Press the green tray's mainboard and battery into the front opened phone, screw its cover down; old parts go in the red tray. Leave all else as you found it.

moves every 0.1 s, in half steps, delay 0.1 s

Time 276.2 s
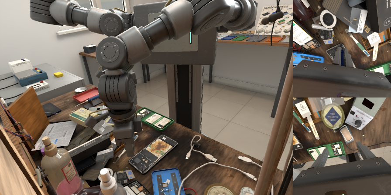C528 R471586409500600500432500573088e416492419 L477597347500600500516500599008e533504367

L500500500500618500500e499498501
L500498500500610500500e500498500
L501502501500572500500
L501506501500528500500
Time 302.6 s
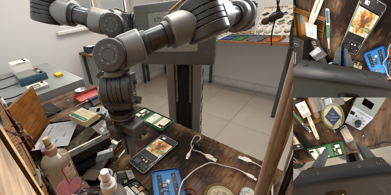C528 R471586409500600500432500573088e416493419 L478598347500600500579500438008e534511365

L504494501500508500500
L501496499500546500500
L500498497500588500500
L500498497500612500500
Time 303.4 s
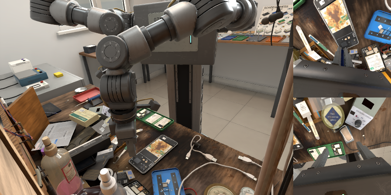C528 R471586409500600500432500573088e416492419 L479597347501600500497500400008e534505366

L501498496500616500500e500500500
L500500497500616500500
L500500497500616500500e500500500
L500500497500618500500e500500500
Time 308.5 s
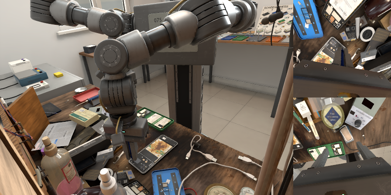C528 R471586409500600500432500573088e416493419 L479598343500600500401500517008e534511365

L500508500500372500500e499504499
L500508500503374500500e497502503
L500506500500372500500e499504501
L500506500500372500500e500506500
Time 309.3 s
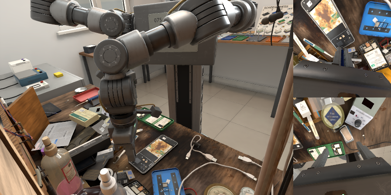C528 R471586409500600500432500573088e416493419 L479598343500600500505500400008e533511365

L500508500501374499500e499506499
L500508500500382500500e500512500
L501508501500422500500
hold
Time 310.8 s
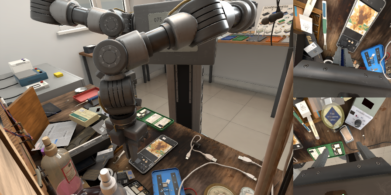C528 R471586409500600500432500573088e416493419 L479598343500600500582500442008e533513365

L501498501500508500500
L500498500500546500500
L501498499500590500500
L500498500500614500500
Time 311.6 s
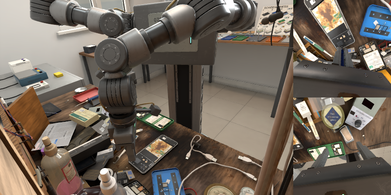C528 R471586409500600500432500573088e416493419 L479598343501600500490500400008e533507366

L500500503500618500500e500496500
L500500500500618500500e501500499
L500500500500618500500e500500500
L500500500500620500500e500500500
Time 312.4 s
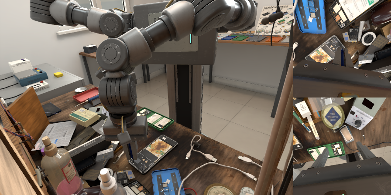C528 R471586409500600500432500573088e416493419 L479598343500600499402501521008e533505367

L501502501500618500500e504504496
L500500500500618500500e501502499
L500498500500618500500e500500500
L500500500500620500500e500500500
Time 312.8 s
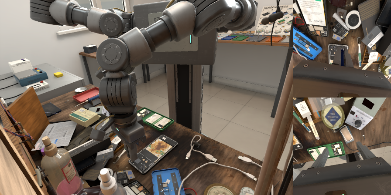C528 R471586409500600500432500573088e416493419 L479598343500600499451501587008e533505366

L500500500500620500500e504496498
L500500500500618500500e500498500
L500498500500618500500e500498500
L501500501500618500500e501500499
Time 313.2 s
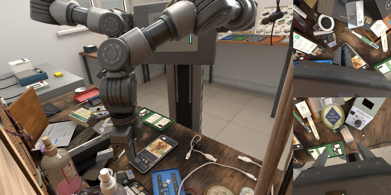C528 R471586409500600500432500573088e416492419 L479598343500600499532501595008e533505366

L501500501500612500500e503504497
L500502500500572500500
L500506500
hold
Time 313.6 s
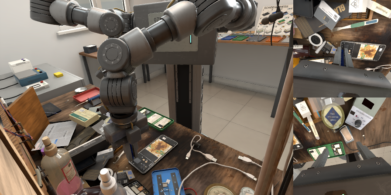C528 R471586409500600500432500573088e416493419 L479598343499600500582501557008e534505366

hold
L500504500501492499500
L500506500501484499500
L500506500500478500500
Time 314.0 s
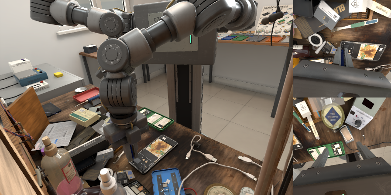C528 R471586409500600500432500573088e416493419 L479598343500600500579500561008e533506366

L500506500500470500500
L500508500501436501500
L500506500500398500500
L500506500500376500500
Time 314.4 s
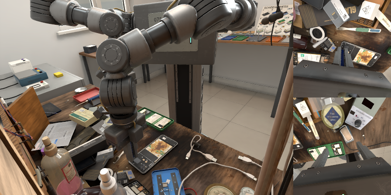C528 R471586409500600500432500573088e416493419 L479598343499600500556500583008e534507366

L500508500500374500500
L500508500500372500500e501518496
L500508500500372500500e501504499
L500506500500374500500e499500501
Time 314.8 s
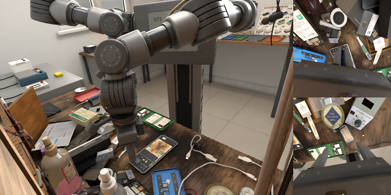C528 R471586409500600500432500573088e416492419 L479598343500600500471500596008e534512365

L500506500500372500500e500502500
L500508500500374500500e499506499
L500508500500374500500e497506500
L500508500500372500500e499500501
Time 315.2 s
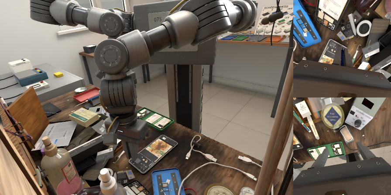C528 R471586409500600500432500573088e416493419 L479598343500600499408500538008e534512365

L500508500501372499500e497500503
L500506500501374499500e496508502
L500508500501372499500e494508503
L500508500500372500500e499506499
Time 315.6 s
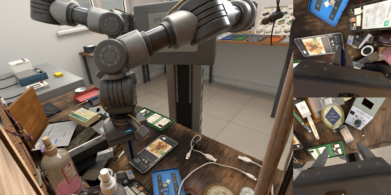C528 R471586409500600500432500573088e416493419 L479598343500600500413500452008e533512365

L501508501500374500500e501506499
L501508501500372500500e503504497
L501508501501374499500e500502500
L501508501503372500500e500502500
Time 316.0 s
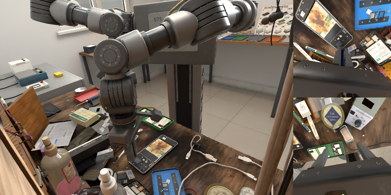C528 R471586409500600500432500573088e416493419 L479598343500600499483499401008e533512365

L501508501503374500500e499502501
L501508501500372500500e501506499
L501508501500382500500e501510499
L501508501501422499500e500510497
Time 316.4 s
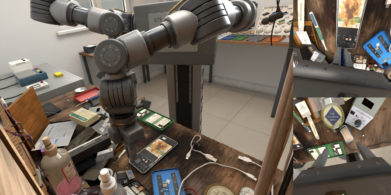C528 R471586409500600500432500573088e416493419 L479598343500600499572500431008e534512365

L501508501503468500500
hold
hold
hold
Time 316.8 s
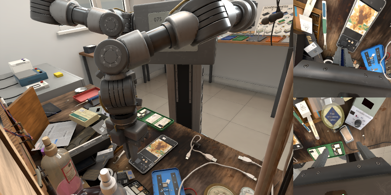C528 R471586409500600500432500573088e416493419 L479598343500600500581500442008e534512365

hold
L501502501
L501498501501508499500
L500498500500546500500
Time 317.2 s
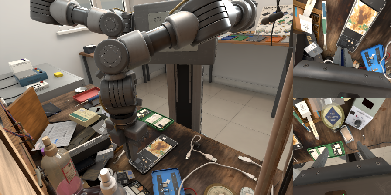C528 R471586409500600500432500573088e416493419 L479598343500600501580500440008e534512365

L499498501500588500500
L500498500500612500500
L500498500500618500500e493468510
L500500500500620500500
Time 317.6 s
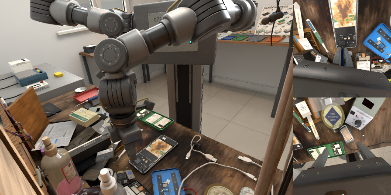C528 R471586409500600500432500573088e416492419 L479598343500600501522501402008e533507366

L501500501500620500500e500486503
L501500501500618500500e501502499
L501500499500616500500e501504499
L500500500500618500500e500502500
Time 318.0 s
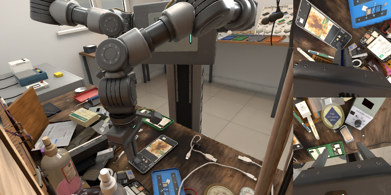C528 R471586409500600500432500573088e416492419 L479598343501600500442501419008e533506367

L500500500500618500500e500500500
L500498500500618500500e501500499
L500500500499620501500e501498499
L500500500500620500500e506498497
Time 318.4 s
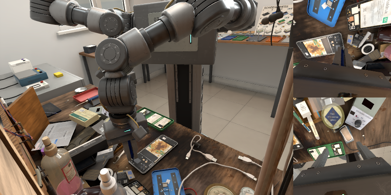C528 R471586409500600500432500573088e416492419 L479598343501600500402501479008e533506367

L500500500500618500500e506498497
L500498500500618500500e506498497
L500500500500620500500e501500499
L500500500500618500500
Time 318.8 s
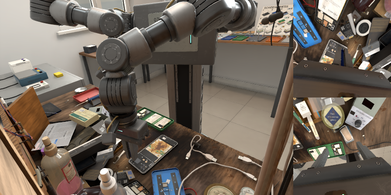C528 R471586409500600500432500573088e416493419 L479598343500600499419500559008e533506366

L500500500500618500500e499496501
L500498500500618500500e501502499
L501500501500620500500e503504497
L500500500500620500500e501502499
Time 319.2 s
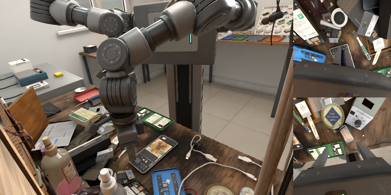C528 R471586409500600500432500573088e416493419 L479598343500600499491500600008e533505366

L500500500500618500500e501502499
L500500500500618500500e501500499
L500500500500610500500
L500502500500572500500
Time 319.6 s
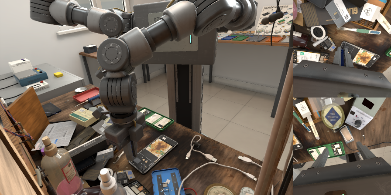C528 R471586409500600500432500573088e416492419 L479598343499600500575501567008e534505366

L500504500500528500500
hold
hold
L501504501500492500500
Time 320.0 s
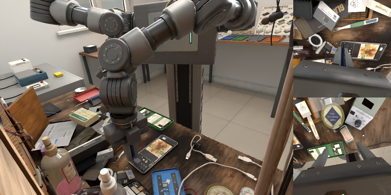C528 R471586409500600500432500573088e416492419 L479598343499600500582501557008e533504367

L501506501500484500500
L501506501501478499500
L500506500501470499500
L500508500500434500500
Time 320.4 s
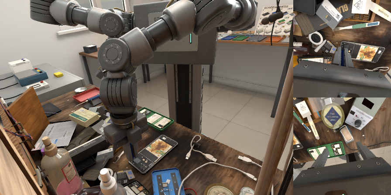C528 R471586409500600500432500573088e416493419 L479598343500600500576500565008e533504366

L501508501500398500500
L500508500501376501500
L500508500501374501500
L500508500500374500500
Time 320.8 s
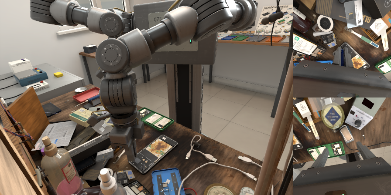C528 R471586409500600500432500573088e416493419 L479598343499600500515500599008e534509365

L500506500500372500500e500518497
L500508500500372500500e500502500
L500508500500370500500e500498500
L500506500500372500500e499502501
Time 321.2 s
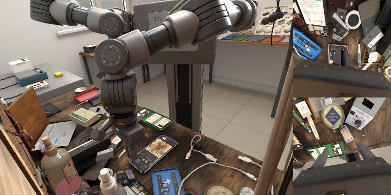C528 R471586409500600500432500573088e416492419 L479598343500600499433500574008e534511365

L500508500501372499500e496504502
L500508500501372499500e496504502
L500506500500372500500e499508499
L500506500500372500500e500508497
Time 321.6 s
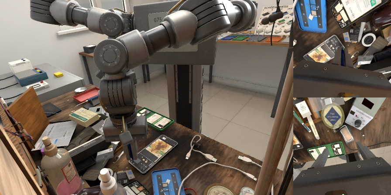C528 R471586409500600500432500573088e416493419 L479598343500600499401500483008e533512365

L501508499500372500500e499504501
L501508501501374499500e499500501
L501508501501372499500e500502500
L501508499501374499500e497506500
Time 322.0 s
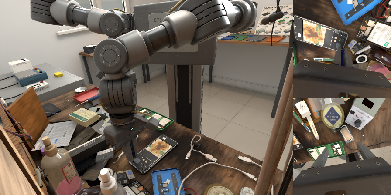C528 R471586409500600500432500573088e416493419 L479598343500600500441500419008e533511365

L503508500500372500500e500506500
L503508500500370500500e501506499
L501508501500372500500e500506500
L501508501503372500500e499504501
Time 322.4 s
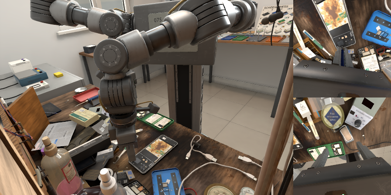C528 R471586409500600500432500573088e416492419 L479598343500600500537500407008e533512365

L501508501501380499500
L501508501500422500500
L501508501500466500500
hold
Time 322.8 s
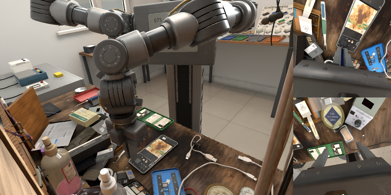C528 R471586409500600500432500573088e416493419 L479598343500600500581500441008e534513365

hold
hold
hold
L501502501
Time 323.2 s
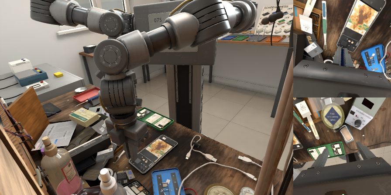C528 R471586409500600500432500573088e416493419 L479598343500600500581500442008e534513365

L501498501501506499500
L501498501501546499500
L500498500500590500500
L500498500500612500500e499470504
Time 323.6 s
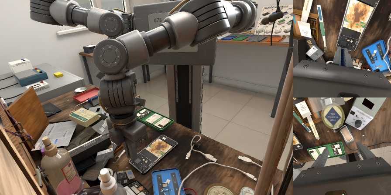C528 R471586409500600500432500573088e416493419 L479598343500600500559500419008e534511365

L500498500500616500500
L500498500500618500500
L500502500500620500500
L500500500500620500500e503492500
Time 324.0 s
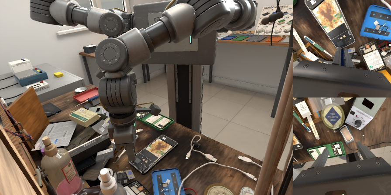C528 R471586409500600500432500573088e416493419 L479598343501600500490500400008e533507366

L501500501500618500500e501502499
L500500500500616500500e501502499
L501500499500616500500e500500500
L500498500500618500500e500500500
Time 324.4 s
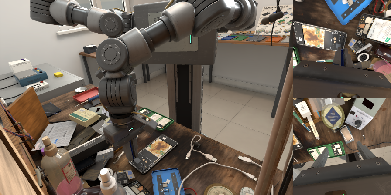C528 R471586409500600500432500573088e416493419 L479598343500600500419500441008e533506367

L500498500500618500500e500500500
L500500500500618500500e500498500
L500500500500618500500e500498500
L500500500500620500500e506498497
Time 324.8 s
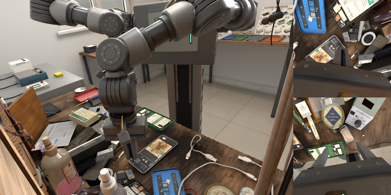C528 R471586409500600500432500573088e416492419 L479598343501600500402501521008e533505367

L500500500500620500500e504496498
L500500500500618500500e506498497
L500498500500618500500e501500499
L501500501500620500500e501500499
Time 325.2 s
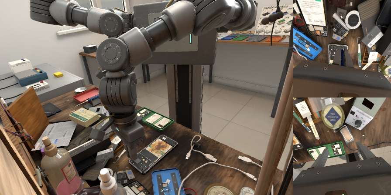C528 R471586409500600500432500573088e416493419 L479598343500600499460501592008e533505366

L500500500500618500500e506498497
L500500500500618500500e501500499
L500500500500618500500e500500500
L500500500500620500500e500500500
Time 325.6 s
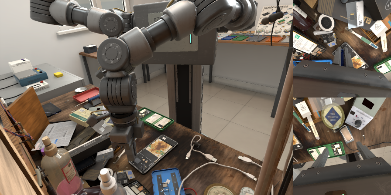C528 R471586409500600500432500573088e416493419 L479598343500600499533501594008e534505366

L501500501500610500500e501502499
L501502499500570500500
L503506500501528499500
L500504500
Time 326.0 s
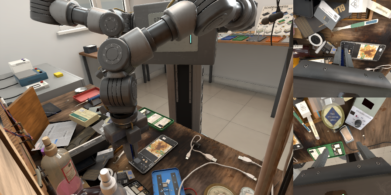C528 R471586409500600500432500573088e416493419 L479598343499600500582501557008e534505366

L500504500500500500500
hold
hold
L500502500
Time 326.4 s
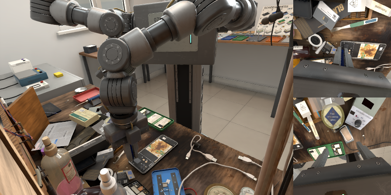C528 R471586409500600500432500573088e416493419 L479598343499600500583500556008e534505366

L499500501
hold
hold
L500502500
L500504500
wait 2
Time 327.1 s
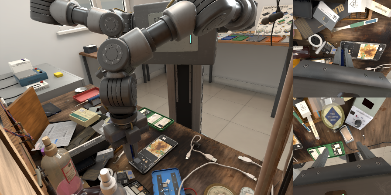C528 R471586409500600500432500573088e416493419 L479598343499600500582500557008e534505366

L500504500500492500500
L500506500500484500500
L500506500500478500500
L500506500500470500500
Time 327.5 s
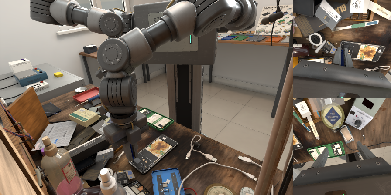C528 R471586409500600500432500573088e416493419 L479598343499600500578500562008e534505366

L500508500500436500500
L500508500500398500500
L500508500501378501500
L500508500501374501500
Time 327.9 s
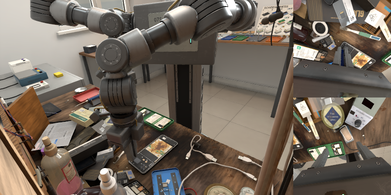C528 R471586409500600500432500573088e416493419 L479598343500600499537501593008e534508365

L500508500500374500500e500518497
L500508500500374500500e499510499
L500508500500374500500e499502501
L500508500500372500500e497504503
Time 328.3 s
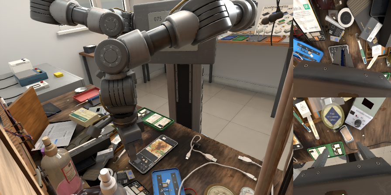C528 R471586409500600500432500573088e416492419 L479598343500600499451501587008e534512364

L500506500500372500500e497502503
L500508500501372499500e496502502
L500508500500374500500e497506500
L500508500500372500500e499506499
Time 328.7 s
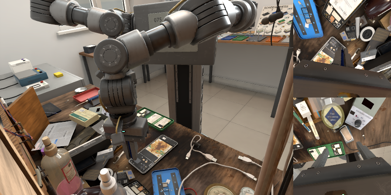C528 R471586409500600500432500573088e416493419 L479598343500600500401500517008e534511365

L501508499500372500500e500502500
L501508499503374500500e499502501
L501506499501372499500e497508500
L501508499500372500500e497506503
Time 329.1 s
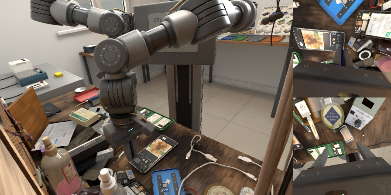C528 R471586409500600500432500573088e416493419 L479598343500600500426500433008e534511365

L501508499500374500500e500504500
L503506500500374500500e501506499
L501508499501374499500e499506499
L500508500501374499500e499502499
